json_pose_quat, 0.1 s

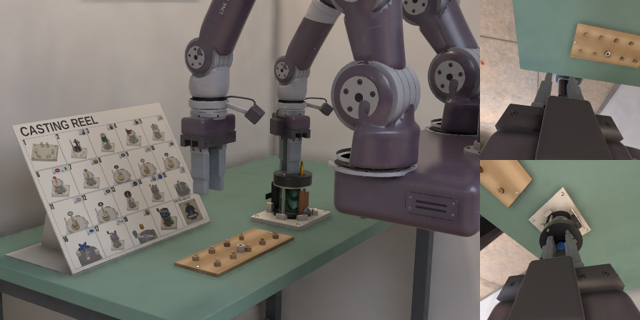R 469 -242 976, 0 0 -100, 89 -46 0, 22. L 369 190 1033, 0 0 -100, -1 -100 0, 32. Base. Camera -401 1183 1348, 57 -80 -21, -81 -58 1
{"right": {"position": [0.469, -0.242, 0.976], "rotation": [0.002, -0.854, -0.521, 0.000], "gripper": 0.022}, "left": {"position": [0.369, 0.190, 1.033], "rotation": [0.002, -1.000, 0.003, 0.002], "gripper": 0.032}, "base": [0.000, 0.000, 0.000]}

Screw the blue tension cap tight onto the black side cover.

{"right": {"rotation": [0.003, -0.828, -0.561, 0.001], "gripper": 0.013}}
